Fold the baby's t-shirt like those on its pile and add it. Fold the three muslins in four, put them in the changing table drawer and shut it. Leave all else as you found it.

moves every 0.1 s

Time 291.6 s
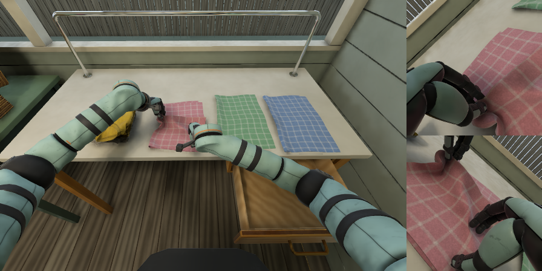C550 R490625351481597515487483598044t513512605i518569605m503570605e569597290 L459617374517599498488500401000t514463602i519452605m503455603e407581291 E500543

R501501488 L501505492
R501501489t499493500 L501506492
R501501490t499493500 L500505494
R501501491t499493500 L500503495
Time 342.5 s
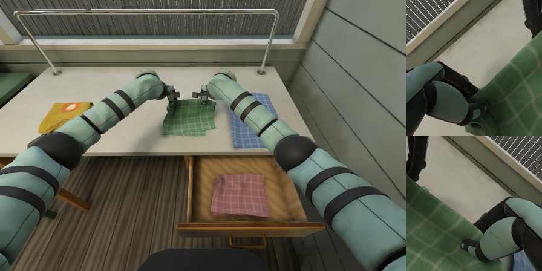C550 R501612390478597507490491599000t513534603i515547605m504545605e554578302 L471613389517598507496507400000t514464603i517452605m504453604e421574301 E500543

R501513512508500501500 L501513509506500500500
R501514510508500501500 L500513507506500500500
R501512508507500501500 L500513505505500500500
R501510506505500501500 L500511503504500500500
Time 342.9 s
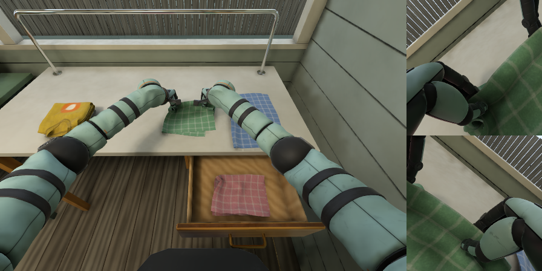C550 R501620396477595519490479597000t513534603i515547605m504545605e552578301 L471620394518597515496516401000t514464603i517452605m504453604e424577300 E500543

R501507504504500500500 L500507501
R501502501503500500500 L500503500501500500500
R501499499
L501498498
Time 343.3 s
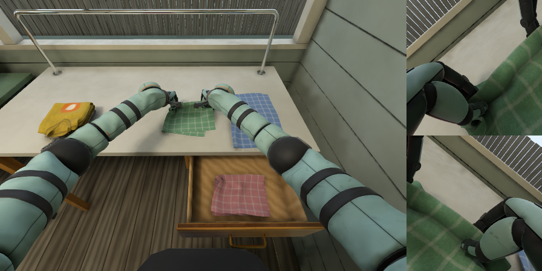C550 R501621398477595522490475596000t513534603i515547605m504545605e550578301 L471622394518597516496517402000t514464603i517452605m504453604e425578300 E500543

hold
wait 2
R501498499 L500498500501500500500t501486494
R501498500501500500500t501511496i502490496m500497498 L500498501502500500500t500487495i500511496m500503499
R501498500502500500500t500501500i502497499m499502500 L500498502502500500500t500492496i500508497m500502499
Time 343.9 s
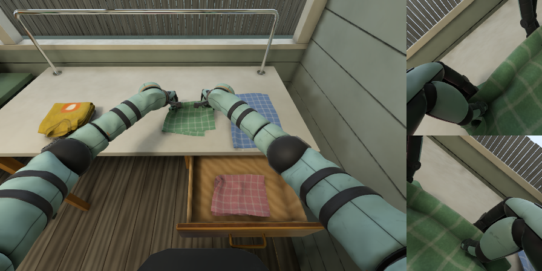C550 R501621398477595522490475596000t513534603i516547605m504545605e550578301 L471622395518597517496518402000t514464603i517452605m504453604e425578300 E500543

R501498500503500500500t499495501i501502500m499504500 L501498502502500500500t499502500i500502499m500498500
R501498500503500501500t498490501i500507500m499508500 L501498501502500500500t498511501i500495500m500493501
R501497500502500501500t498493501i500504500m500504500 L501498501503500500500t498509502i500496501m500496502
R501496499502500500500t499492501i500507500m500507501 L500496500t499513501i500491501m500492501
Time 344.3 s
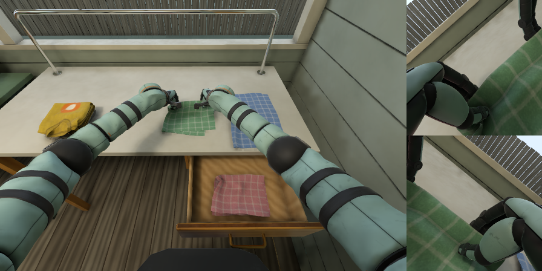C550 R501621400476594526490471595012t513527604i518552605m503552605e550578301 L471621396518596521496522402010t513471604i518449605m504448605e426579300 E500543

R500494498502500500500t500497500i500503500m500502500 L500494499502500500500t500505500i500497500m500497500
R500490497t500493500i500507500m500507500 L500490498t500508500i500493500m500493500e498495502
R501486497501500500500t500499500i500501500m500501500 L500487497501500500500t500501500i500498500m500498500
R501484494500500500500t500494500i500506500m500506500 L501485495t500506500i500494500m500494500
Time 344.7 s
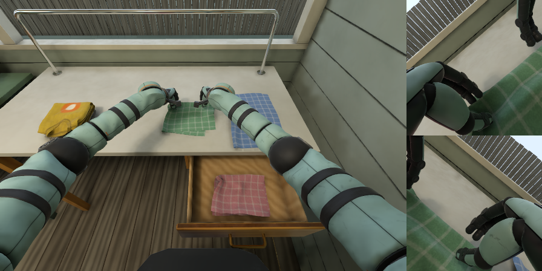C550 R501618400476593528490470595023t512521605i518557605m503557605e552578301 L471618396518596523496524403024t513479604i518442605m504442605e424577300 E500543

R501485491498500500500t500498500i500502500m500502500 L500484492499500500500t500502500i500498500m500498500
R501485486496500500500t500494500i500506500m500506500 L500484487497500500500t500505500i500495500m500495500
R500485482495500500500m500504500e511501500 L499485484496500500500i500497500
R500487483495500499500i500503500e508500501 L499487485496500500500
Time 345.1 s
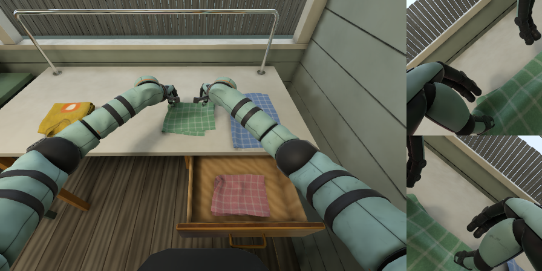C550 R501613395476594524490473596031t512517605i518561605m503562605e557580301 L471613393518596520496521402032t513483604i518438605m504438605e419576299 E500543

R501491487495500499500 L499490487497500500500
R501495492 L500494492
L500497497
hold
